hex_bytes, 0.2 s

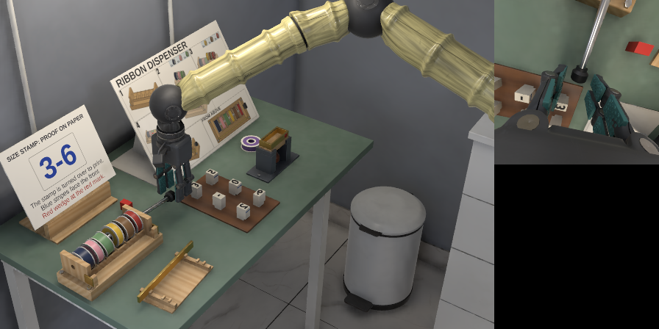R -169 1090 1434, 0 100 0, -81 0 58, 42. Camera 1153, 0 58 81, 100 0 0

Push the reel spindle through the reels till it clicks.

7FB8018387F37E9801ACF
